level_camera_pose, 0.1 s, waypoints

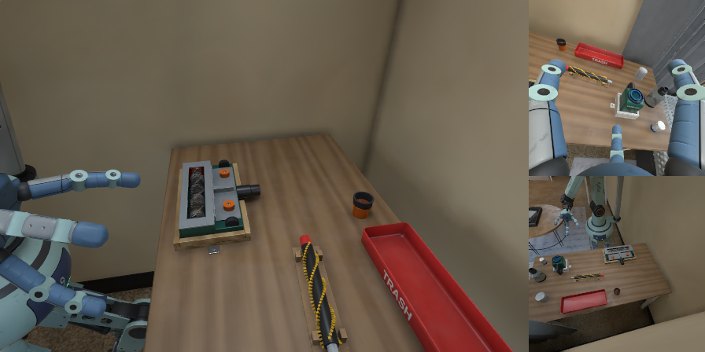R -161 225 215, 93 35 10, 4 18 -98, 142, tips 0 -82 147, 71 41 147, -71 41 147. Base. Camera 517, 0 57 82, 100 1 0
R460556304593535510504518402142t500500500i500500500m500500500 B500500500

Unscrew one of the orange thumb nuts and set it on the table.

R459556304593534510504518402142 B521490500
